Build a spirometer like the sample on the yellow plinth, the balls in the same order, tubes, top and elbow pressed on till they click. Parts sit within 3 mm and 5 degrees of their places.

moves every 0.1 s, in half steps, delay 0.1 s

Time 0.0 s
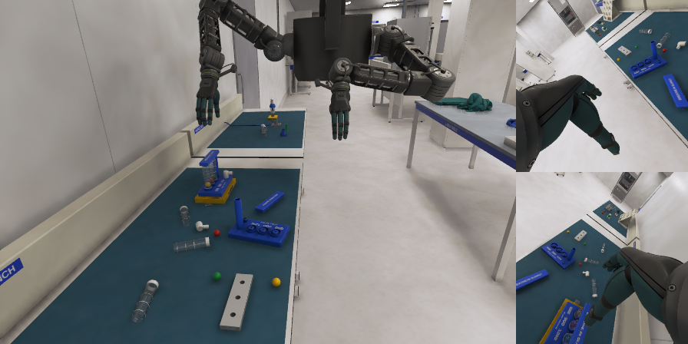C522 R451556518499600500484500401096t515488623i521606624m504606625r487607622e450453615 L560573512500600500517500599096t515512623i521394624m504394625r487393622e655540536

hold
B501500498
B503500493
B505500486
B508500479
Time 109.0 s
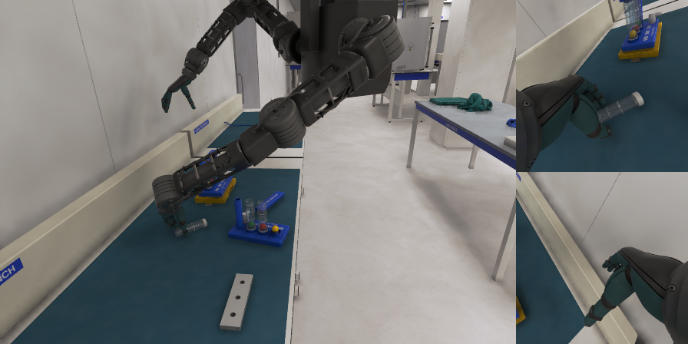C522 R406556582499600500406500466096t515488623i521606624m504606625r487607622e489453629 L427634459515598509554500416046t515484624i524423625m506423625r490460567e509545438

hold
Lt500495500i500505500m500504500
hold
Lt500495500i500505500m500504500
Lt500496500i500505500m500504500
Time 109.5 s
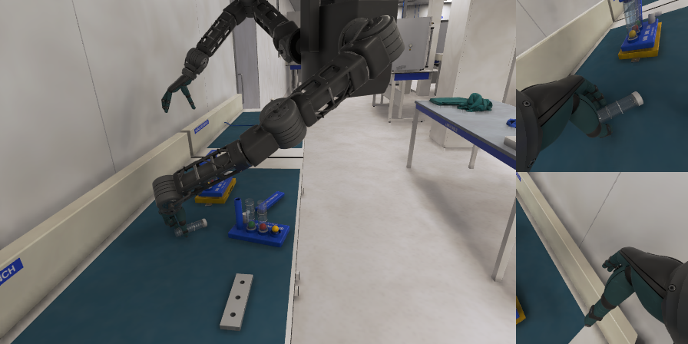C522 R406556582499600500406500466096t515488623i521606624m504606625r487607622e489453629 L427634459515598509554500416039t515481624i524427625m506426625r490460567e509545437

Lt500496500i500505500m500504500
Lt500496500i500505500m500504500
Lt500496500i500505500m500504500
Lt500496500i500505500m500504500
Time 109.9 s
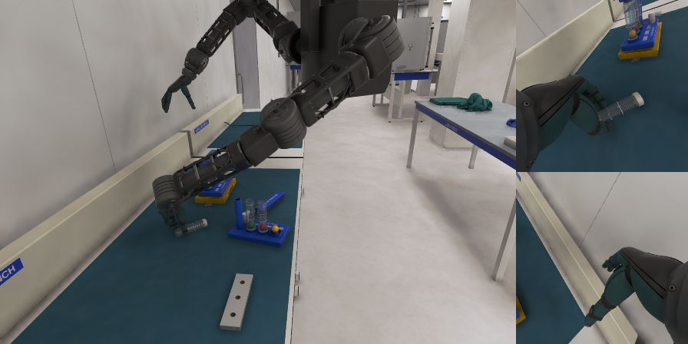C522 R406556582499600500406500466096t515488623i521606624m504606625r487607622e489453629 L427634459515598509554500416029t515476624i524433625m506430625r490460567e509545437

Lt500501500i499500500m500504500
Lt500501500i500499500m500504501
Lt500498499i500502499m500499500
Lt500492498i500505499m500501499r500500499
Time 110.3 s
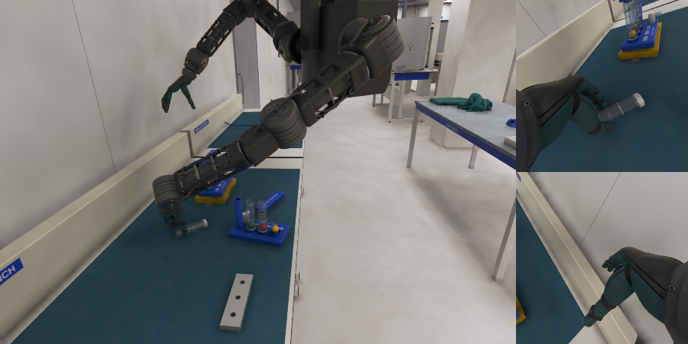C522 R406556582499600500406500466096t515488623i521606624m504606625r487607622e489453629 L427634459515598509554500416027t515476625i523434626m506435626r490460567e509545437

Lt501488498i499507499m500503498r500500497
Lt501487498m500505498
L500498500i499507498r500500497
L500490500r500500497
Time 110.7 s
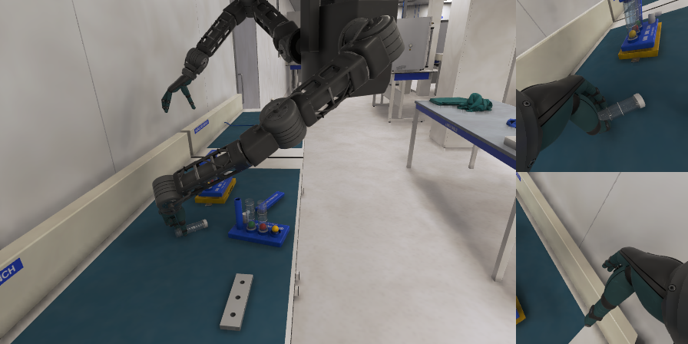C522 R406556582499600500406500466096t515488623i521606624m504606625r487607622e489453629 L427634459515598509554500416024t515474624i524435626m506434625r490460564e509545437

L500478500m499505498r500500497
L499464498r500500497
L500454500
L501452502r500499497
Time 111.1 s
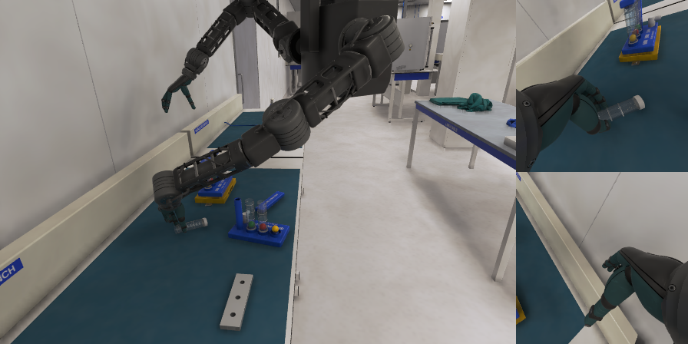C522 R406556582499600500406500466096t515488623i521606624m504606625r487607622e489453629 L427630459515598509554500416024t515474625i524436626m506434625r490460560e511545432

L503458501
L500466500
L500474500t502488497r500499498
L500484500
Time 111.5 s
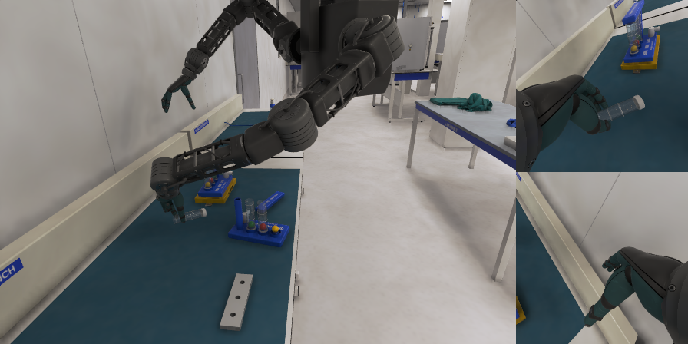C522 R406556582499600500406500466096t515488623i521606624m504606625r487607622e489453629 L427621459515598509555500416024t515474625i524436626m506434625r490459558e514543424

hold
hold
hold
B500500504
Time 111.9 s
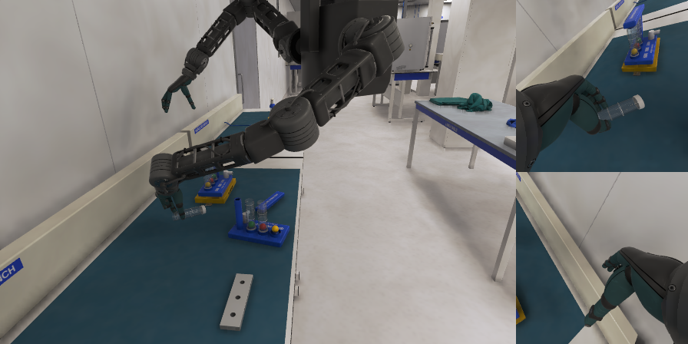C522 R406556582499600500406500466096t515488623i521606624m504606625r487607622e489453629 L427619459515598509555500416024t515474625i524435626m506434625r490458556e514542423

B500500513
B500500528
B500500542
B500500555
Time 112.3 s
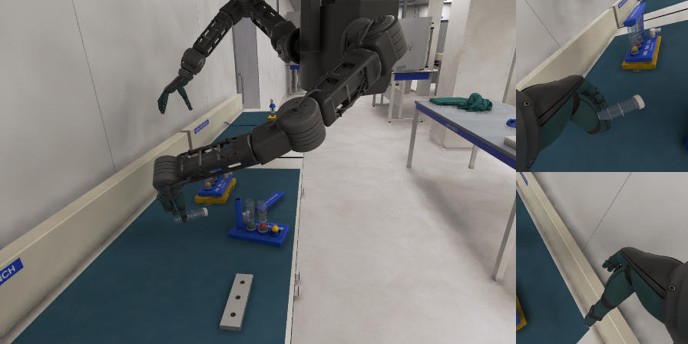C522 R403556573499600500408500461096t515488623i521606624m504606625r487607622e485453626 L431619452514598510559500419024t515473625i524435626m506434625r490458556e518542421

B500500564
B500500571
B500500575
B500500575
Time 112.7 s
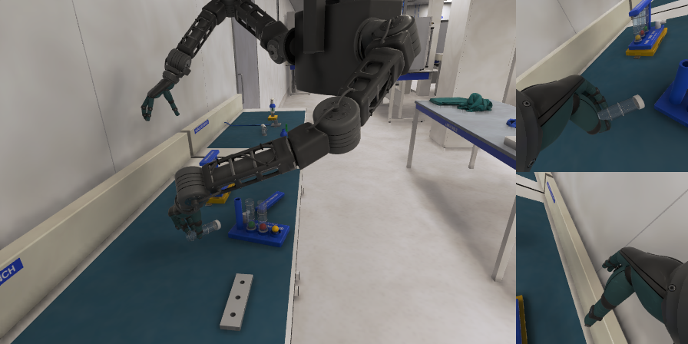C522 R396556542499600500417500444096t515488623i521606624m504606625r487607622e468453611 L447619428512598513573500432024t515473625i524435626m506434625r490458556e537542415

B500500572
B500500565
B500500556
B500500545
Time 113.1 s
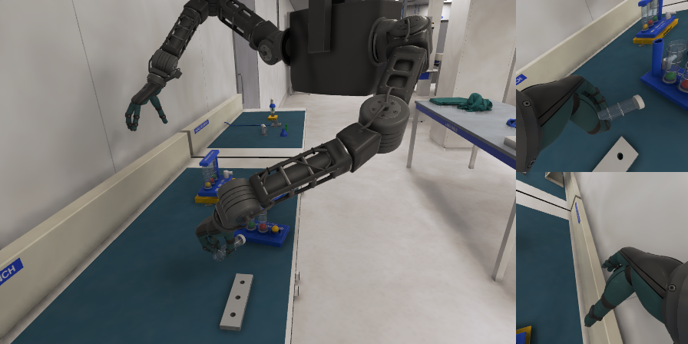C522 R396557508499600500430500428096t515488623i521606624m504606625r487607622e451453589 L469619407509598515586500448024t515474625i524435626m506434625r490458556e561542413

B500500531
B500500516
hold
L498500501499502498500
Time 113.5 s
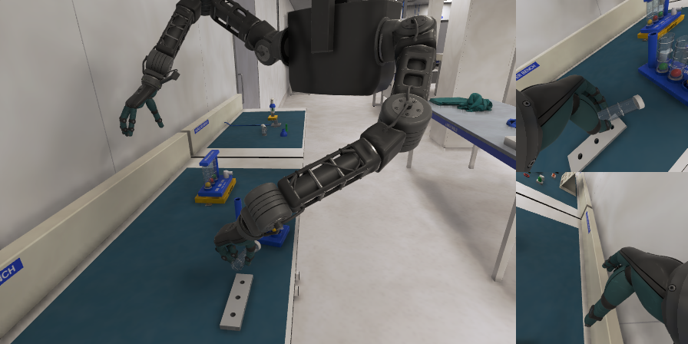C522 R398556495499600500436500423096t515488623i521606624m504606625r487607622e445453578 L478619400508598516589500455024t515474625i524435626m506434625r490458556e572542413

hold
L500500500500500500500
hold
hold
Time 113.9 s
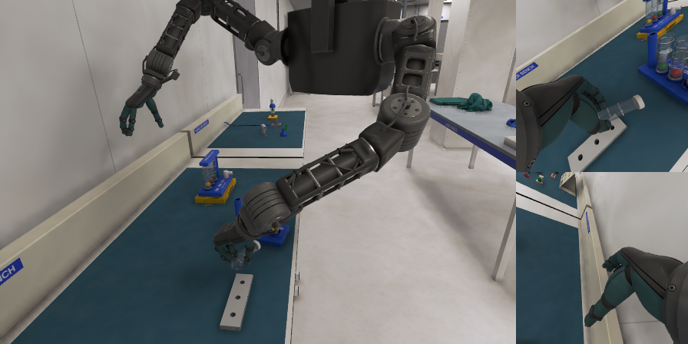C522 R398556495499600500436500423096t515488623i521606624m504606625r487607622e446453578 L478619401509598515589499455024t515474625i524435626m506434625r490458556e571542413

hold
L501486502
L503472505497502502500
L508456516486508507500
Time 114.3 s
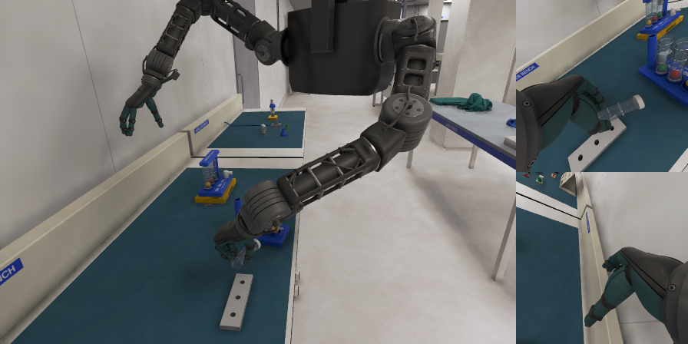C522 R398556495499600500436500423096t515488623i521606624m504606625r487607622e446453578 L478617401508598515589500455024t515473625i524435626m506434625r490458556e572542413

L517450532473514513500
L527454547461520521500
L535464559454526528500
L538474568453530534500
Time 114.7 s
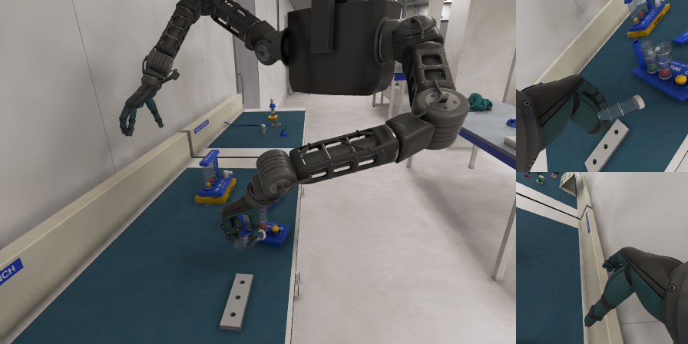C522 R398556495499600500436500423096t515488623i521606624m504606625r487607622e445453578 L482608407497600492584498445024t515473625i524435626m506434625r490458556e586539406

L539480573454530538500
L540488574456530542500
L542492573457530543500
L543496572460530544500
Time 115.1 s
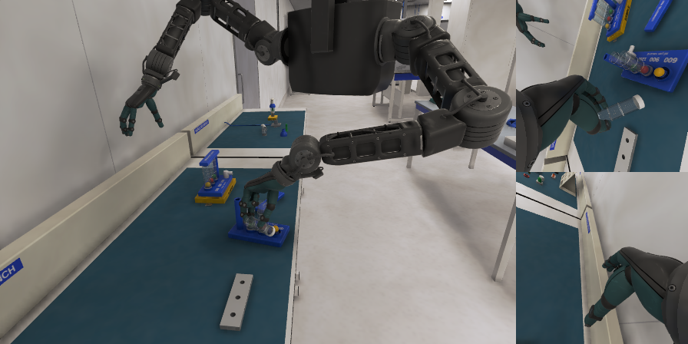C522 R398556495499600500436500423096t515488623i521606624m504606625r487607622e445453578 L489603421465586464570499429024t515473625i524435626m506434625r490458556e605539404

L541498569462530547500
L540500567464530551500
L539502565465530552500
L536502558471526546500t500489497i499508498m501504499r500499500
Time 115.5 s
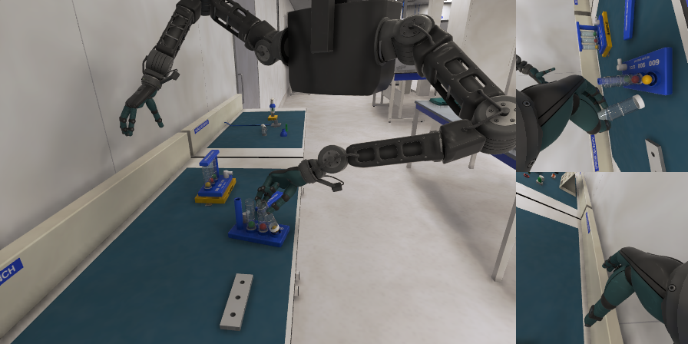C522 R398556495499600500436500423096t515488623i521606624m504606625r487607622e446453578 L496601435430557456553500415024t515473625i524435626m506434625r490458556e623546411

L532504548478520539500
L525502541485514527500
L521504539491510518500
L512510525495506511500
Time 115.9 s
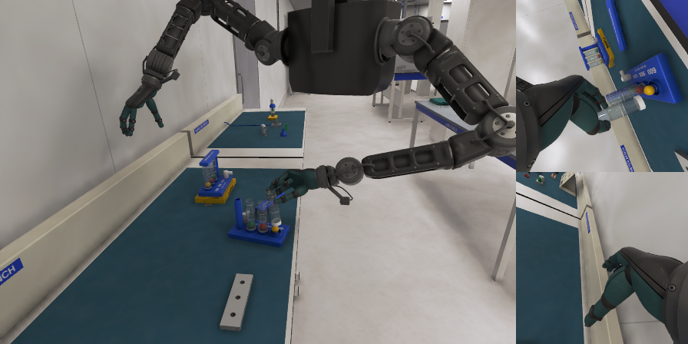C522 R398556495499600500436500423096t515488623i521606624m504606625r487607622e445453578 L502601446413531461541499409024t514474624i524436626m507434625r490457556e635554423

L508520512
L501516502t502489498
L500508500
hold
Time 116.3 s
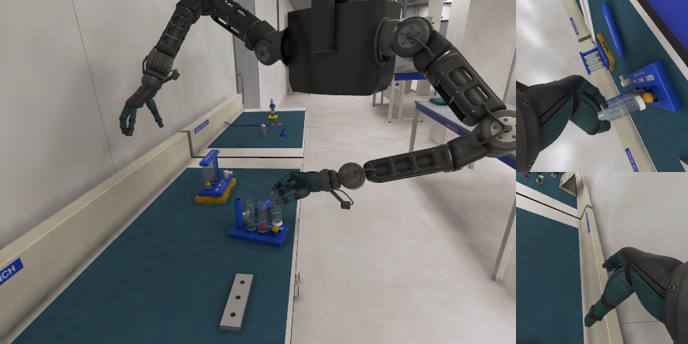C522 R398556495499600500436500423096t515488623i521606624m504606625r487607622e445453578 L503603448412527462540499408024t514474624i524436626m507434625r490457556e637556427

Lt503488497
Lr499502500
hold
Lt501488497i499506498
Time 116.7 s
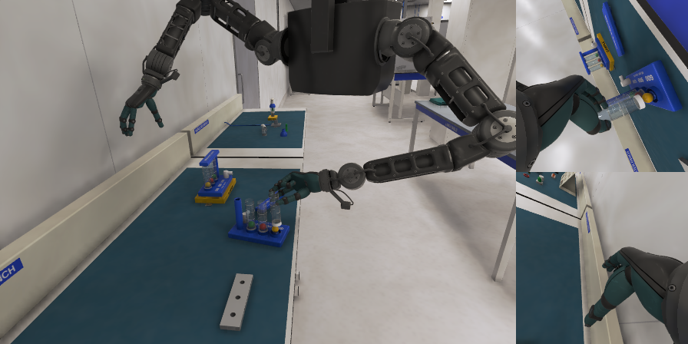C522 R398556495499600500436500423096t515488623i521606624m504606625r487607622e445453578 L503604448412528462540499408024t515474624i524436626m507434625r490458556e637556427

Lr500501501
Lt501489497
Lr501501501
hold
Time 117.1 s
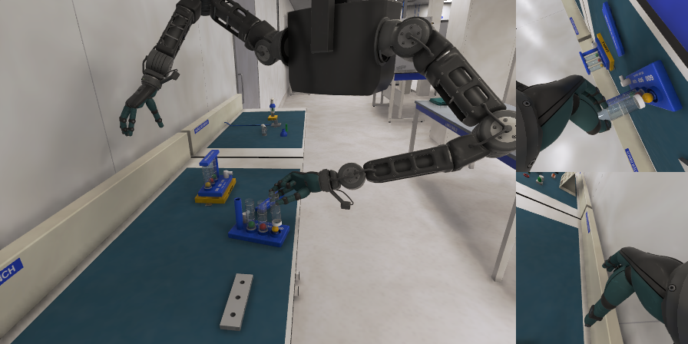C522 R398556495499600500436500423096t515488623i521606624m504606625r487607622e445453578 L503603448412528462540499408024t515473624i524435625m507434625r489460557e637556427

hold
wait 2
L498506501499500506500
L498512501498500508500
L498518501501500509500
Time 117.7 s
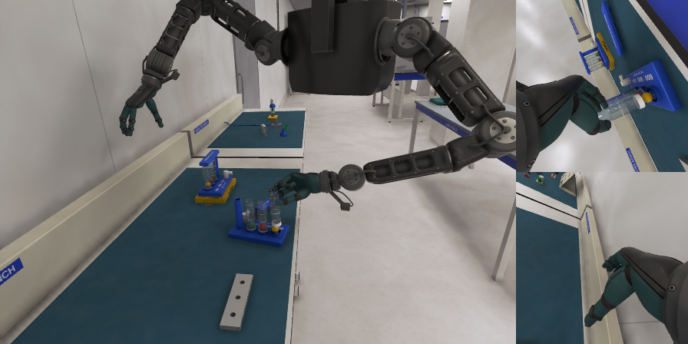C522 R398556495499600500436500423096t515488623i521606624m504606625r487607622e445453578 L503604448411525461540500408024t515473624i524435625m507434625r490460557e637557428

L499520498500500507500
L500520500499500506500
L501520502
L500520500
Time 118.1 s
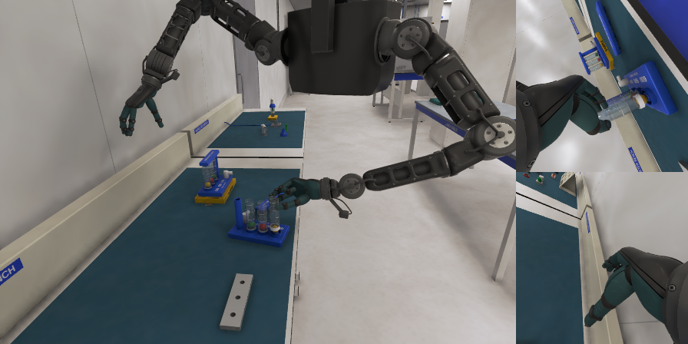C522 R398556495499600500436500423096t515488623i521606624m504606625r487607622e445453578 L503608448410521462540501408024t515473624i524435625m507434625r490460557e637560432

L500518500
L500518500
L502514499
L499508498
